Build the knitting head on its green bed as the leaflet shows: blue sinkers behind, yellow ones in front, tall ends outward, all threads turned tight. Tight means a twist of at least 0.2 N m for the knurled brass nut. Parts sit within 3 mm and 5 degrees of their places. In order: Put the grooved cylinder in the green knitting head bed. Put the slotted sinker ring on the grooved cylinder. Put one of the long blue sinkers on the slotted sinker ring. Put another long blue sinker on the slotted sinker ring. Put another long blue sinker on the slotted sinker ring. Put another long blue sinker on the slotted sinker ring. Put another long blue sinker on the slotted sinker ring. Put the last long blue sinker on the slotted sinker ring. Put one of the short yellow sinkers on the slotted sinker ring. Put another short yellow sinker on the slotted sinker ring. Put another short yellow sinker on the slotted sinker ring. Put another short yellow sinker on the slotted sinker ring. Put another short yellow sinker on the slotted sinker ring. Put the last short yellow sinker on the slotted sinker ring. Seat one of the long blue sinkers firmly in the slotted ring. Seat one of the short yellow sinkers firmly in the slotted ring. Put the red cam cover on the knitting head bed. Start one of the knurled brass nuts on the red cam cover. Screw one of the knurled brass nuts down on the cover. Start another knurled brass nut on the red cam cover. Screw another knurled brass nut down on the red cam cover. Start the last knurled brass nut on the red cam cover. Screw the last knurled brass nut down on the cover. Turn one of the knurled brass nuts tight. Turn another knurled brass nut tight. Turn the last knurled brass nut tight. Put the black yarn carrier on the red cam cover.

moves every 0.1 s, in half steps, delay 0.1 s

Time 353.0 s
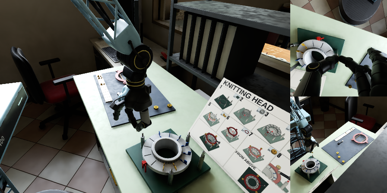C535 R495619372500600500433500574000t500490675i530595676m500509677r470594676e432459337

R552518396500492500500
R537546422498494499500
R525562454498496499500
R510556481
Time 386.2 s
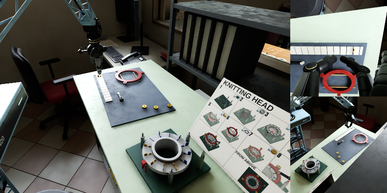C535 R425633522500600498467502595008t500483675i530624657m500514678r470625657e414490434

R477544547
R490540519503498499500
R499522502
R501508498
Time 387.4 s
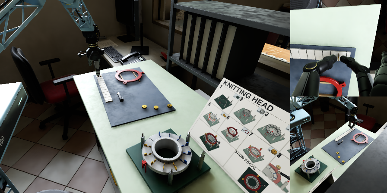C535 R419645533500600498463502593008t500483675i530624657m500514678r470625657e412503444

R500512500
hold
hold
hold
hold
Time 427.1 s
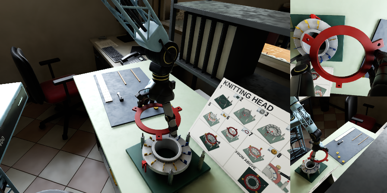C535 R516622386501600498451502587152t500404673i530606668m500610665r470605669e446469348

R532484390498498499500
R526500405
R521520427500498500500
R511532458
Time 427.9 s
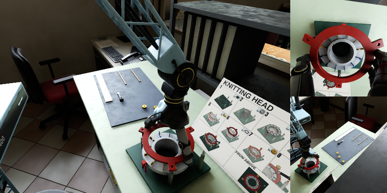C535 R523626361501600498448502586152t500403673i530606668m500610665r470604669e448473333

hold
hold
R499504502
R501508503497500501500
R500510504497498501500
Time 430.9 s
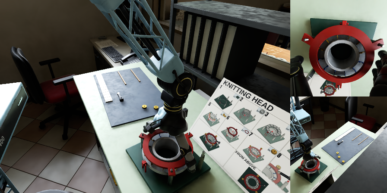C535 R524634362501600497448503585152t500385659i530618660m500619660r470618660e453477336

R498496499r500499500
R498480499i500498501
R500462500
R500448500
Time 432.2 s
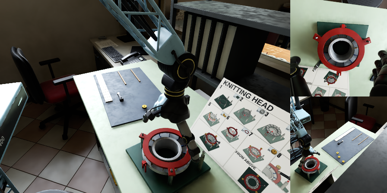C535 R523621362501600497448503585152t500381656i530617661m500617661r470618660e446470334

R500476538500494500500t500508508i500491506m500490507r500491506
R500492575500486500500t500510509i500490507m500489508r500491507
R499518606500480500500t500510509i500489509m500488509r500489509
R499534624502478501500t500511508i500488508m500488508r500488508
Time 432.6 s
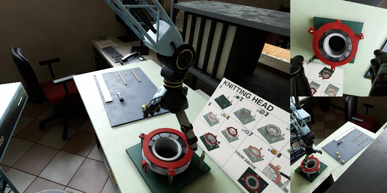C535 R523618373501600497442503582152t500388663i530607667m500606668r470608667e445469337

R498534629502478501500t500512508i500488508m500488508r500488508
R499532629502478501500t500513508i500488507m500488506r500488507
R499536629502478501500t500513507i500488505m500488504r500488505
R499534629503478499500t500511505i500488503m500488502r500488503
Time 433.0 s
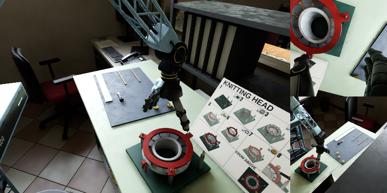C535 R523625399500600498430502571152t500401672i530593677m500592677r470594676e453476349

R498534626503478499500t500510503i500489501m500490500r500489501
R498534626503478499500t500507501i500490500m500490500r500490500
R501536628502478501500t500505500i500490499m500490499r500490499
R512534625503476499500t500505500i500490500m500489500r500489500
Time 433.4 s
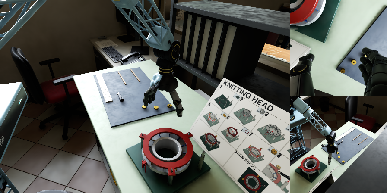C535 R523633425500600499420501560142t500413676i530579679m500577678r470579679e460486362

R527534615503478499500t500508500i500490500m500489500r500489500
R549530590501480498500t500510500i500489500m500489500r500489500
R562528563501484498500t500511500i500489500m500489500r500489500
R549526536503488499500t500510500i500489500m500489500r500489500
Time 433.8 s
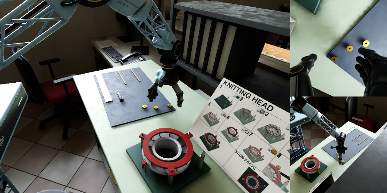C535 R530639446500600499412500547120t500421676i530566678m500564678r470566678e468500375

R527526517t500510499i500489500m500489500r500489500
R511516506501498498500t500510499i500489500m500488500r500488500
R504506502t500511500i500489500m500488500r500488500
Rt500511500i500489500m500488500r500488500
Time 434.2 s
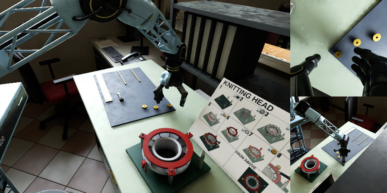C535 R535644450500600500410500543095t500433676i530553678m500551678r470552678e472509379

Rt500512500i500488500m500488500r500488500
Rt500512500i500488500m500488500r500488500
Rt500511500i500488500m500488500r500488500
Rt500510500i500488500m500494500r500488500
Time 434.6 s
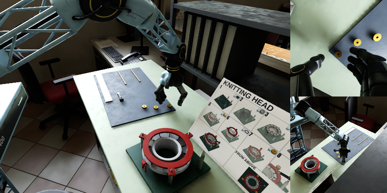C535 R535644450500600500410500543068t500445676i530539678m500537678r470538678e472509379

Rt500511500i500494500m500495500r500495500
Rt500512500i500494500m500496500r500495500
Rt500512500r500498500
Rt500512500
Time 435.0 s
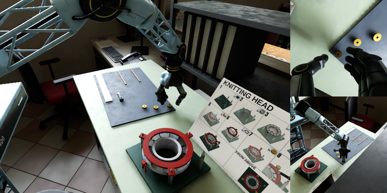C535 R535644450500600500410500543050t500457676i530530678m500530678r470530678e472509379

Rt500501500r500499500
Rt500507498i500496499m500496499r500495499
Rt500503500i500500499m500499500r500499500
Rt500506500i500501500m500501500
Rt500503500i500500499m500499500r500501500
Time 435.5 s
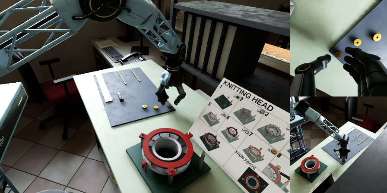C535 R535644450500600500410500543038t500466675i530527678m500527678r470526678e472509379

Rt500509498i500496499m500496499r500496499
R500504500t500501500i500501500m500501500r500501500
R501516498i500502501
R502530496
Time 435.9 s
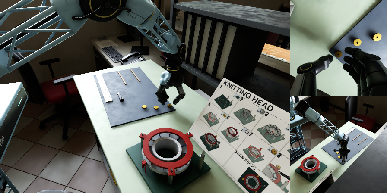C535 R536644450500600500410500543031t500472675i530526677m500525677r470525678e472509379

R502534496
R500528496
R499516497
hold
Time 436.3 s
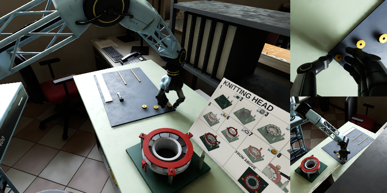C535 R536650449500600500410500543036t500470676i530528678m500528678r470528678e473512380

hold
Rt500502500i500498500m500498500r500498500
Rt500505500i500495500m500495500r500495500
Rt500509500i500491500m500492500r500491500
Rt500501500i500499500m500501500r500500501
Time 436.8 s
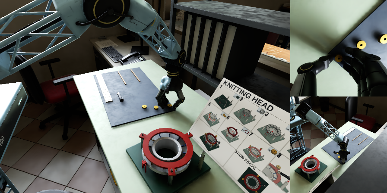C535 R536650449500600500410500543031t500471676i530526678m500526678r470525678e473512380

Rt500511497i500495499m500495499r500495499
Rt500521492i500490497m500489497r500490497
R498498499t500527488i500486495m500484495r500486495
R500474496t500521490
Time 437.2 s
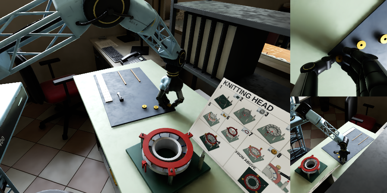C535 R536650449500600500410500543019t500481674i530518676m500523678r470517676e473512380

R498452483500496500500t500518493i500492498m500480494r500493498
R494434451500488500500t500513495m500475492
R488436416500478500500t500511496i500498500
R489446390500472500500t500510497m500473491
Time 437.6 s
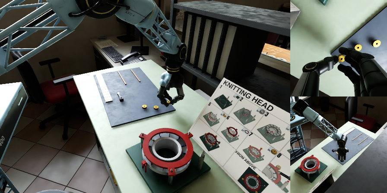C535 R535641443501600500408501538017t500487672i530508674m500528680r470508674e471506375

R491456377499470502500t500508498i500501501m500479494r500500501
R501464376501468503500t500506498i500502501m500481494r500502501e488462396
R513466375501468503500t500505498i500503502m500483495r500503502e491474395
R525466377499468502500t500503499i500504502m500484495r500504502e492482402
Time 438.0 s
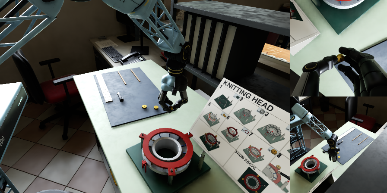C535 R534632419501600500401501517018t500485674i530509674m500526680r470508674e468494356

R531464380499470502500t500501500i500505502m500486496r500504502
R532464381499470502500t500501500r500504501
R532466381499470502500i500503501m500488497r500503501
R529470395500472500500t500503499i500502501m500490497
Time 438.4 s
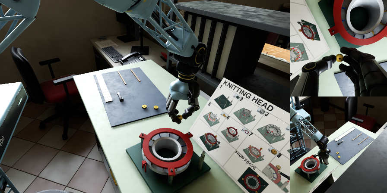C535 R540625394500600500400500495020t500481675i530513676m500524679r470513676e465490337

R525478416500478500500i500502501m500489497r500502501
R517492443500486500500
R510504465499492502500t500504499r500501500
R504508484m500491497
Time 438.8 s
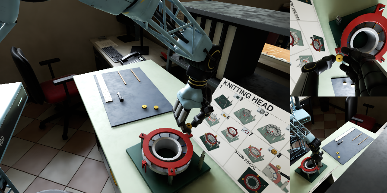C535 R545621378500600501402500481020t500480676i530515677m500522679r470515677e463490324

R502502496498498499500
R500498500
hold
R500502500
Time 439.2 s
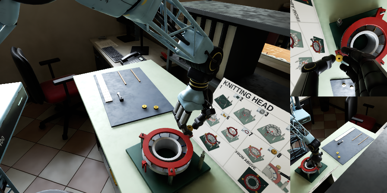C535 R545622377500600500402500479020t500479676i530515677m500522679r470515677e463491324

R500506500i500501500
R500510500
R500512500
R502512501
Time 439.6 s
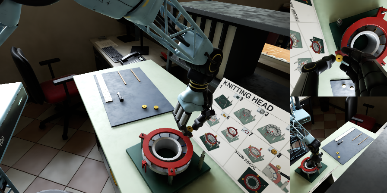C535 R545623377500600500402500480020t500479676i530516677m500522679r470515677e464491324

R501510503
R501510503
R499510502
R500512500
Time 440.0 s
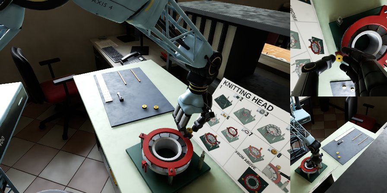C535 R545626377500600500402500480020t500479676i530516677m500522679r470515677e465492324

R500512500i500499500
R500510500
hold
hold
R498504499500522500500
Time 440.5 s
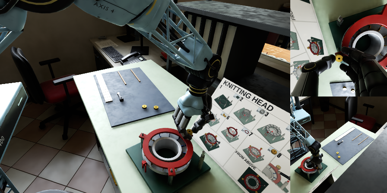C535 R545627377500600500402500480019t500479676i530515677m500522678r470515677e465493324

R498504499500548500500
R500504500500572500500
R500502500500588500500
R498502499500598500500
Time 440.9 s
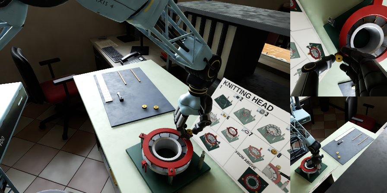C535 R545628377500600500400500508019t500479676i530515677m500521678r470515677e465492328

R498500499500602500500
R499500497500604500500t500506498
R499500497500604500500
R498500499500604500500
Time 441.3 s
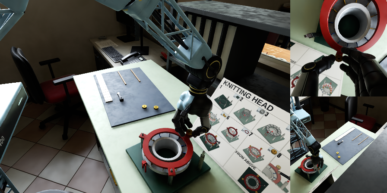C535 R545628377500600500430500571019t500479676i530515677m500521678r470515677e463488337

R498500499500602500500
R498500499500602500500
R498500499500602500500
R496500498500602500500
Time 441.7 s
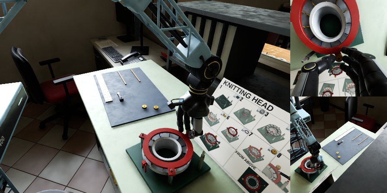C535 R545628377500600500495500600019t500479676i530515677m500521678r470515677e461485346

R496500500500604500500
R497500501500606500500
R497500501500606500500
R497500501500606500500
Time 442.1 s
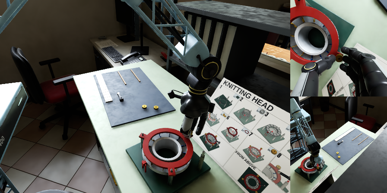C535 R545628377500600500564500577019t500479676i530515677m500522678r470515677e459483356

R497500501500608500500
R497500501499608502500
R497500501499606502500
R497502501500606500500
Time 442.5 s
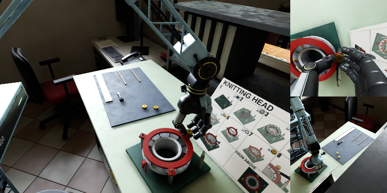C535 R545628377500600500599500511019t500480676i530515677m500522679r470515677e457483366

R497500501500608500500
R499500502500606500500
R499502502499604502500
R499500502499602502500
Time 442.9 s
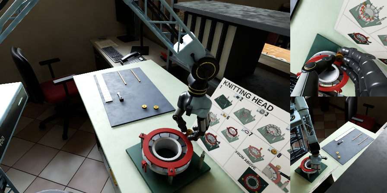C535 R545628377500600501580500440019t500480676i530515677m500522679r470515677e455484376

R499500502500602500500
R499500502500602500500
R499500502500604500500
R500502500499604502500
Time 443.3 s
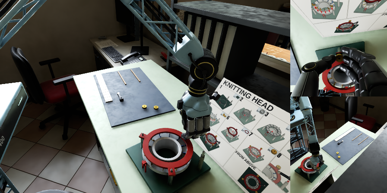C535 R545628377500600501519501402019t500480676i530515677m500522679r470515677e454486385

R500500500499602502500
R500500500500602500500
R500500500500602500500
R500500500500600500500
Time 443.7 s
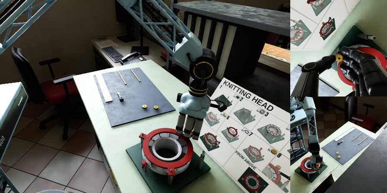C535 R545628378500600501448501414019t500480676i530515677m500522678r470515677e453490395

R500502500499598502500
R500500500499598502500
R500500500500598500500
R500500500500574500500
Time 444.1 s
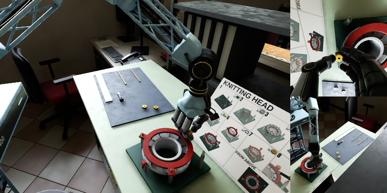C535 R545628377500600501405500468019t500479676i530515677m500521678r470515677e451495403

R498500499500536500500
hold
hold
R500500500500496500500t500504499m500494499
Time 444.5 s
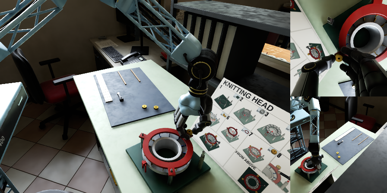C535 R545628377500600501400500502019t500479676i530515677m500521678r470515677e451497407

R500500500500490500500t500501500m500498500
R497498501500468500500t500499500m500501500
R497496501500444500500i500501500r500501500
R499494502500422500500t500499499i500502500m500501499r500502500
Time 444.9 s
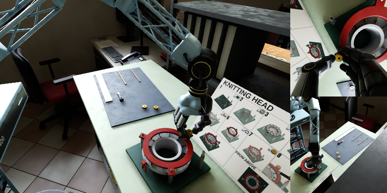C535 R545627377500600500400500492021t500478677i530515677m500522679r470515677e451496406

R500494500500408500500m500501500
R498494499500402500500t500497500i500504500m500504500r500504500
R498498499500400500500t500495500i500508501m500506500r500507501
R498498499500400500500m500504500r500507501
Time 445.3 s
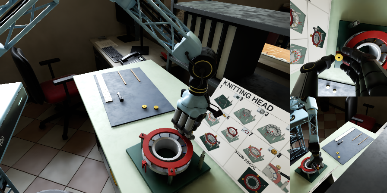C535 R545627378500600500423500436024t500477676i530517677m500524679r470517677e452491399

R497500501500398500500i500506501m500501500r500506501
R498498499501398498500m500498499
R498498499501400498500
R498500499500400500500
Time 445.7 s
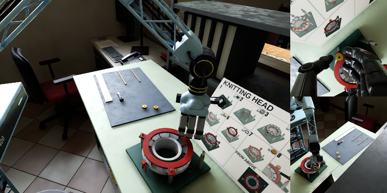C535 R545627378500600500485500401032t500472676i530524678m500527678r470524678e453487389

R500500500500398500500m500499500r500501500
R499500497500398500500
R499498497500398500500
R499498497500398500500
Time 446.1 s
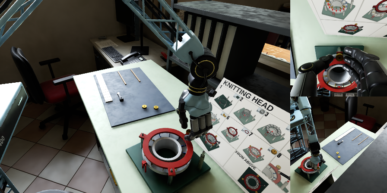C535 R544627377500600500554500416031t500472676i530525678m500526678r470525678e454484380

R501500498500396500500
R499500497502394501500
R499500497501394503500
R501500498500394500500
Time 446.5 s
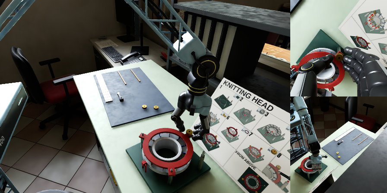C535 R544626377500600500597500474030t500472676i530525678m500525678r470525678e456482370

R501500498500394500500
R501500498500394500500
R501500498500396500500
R502500501500396500500
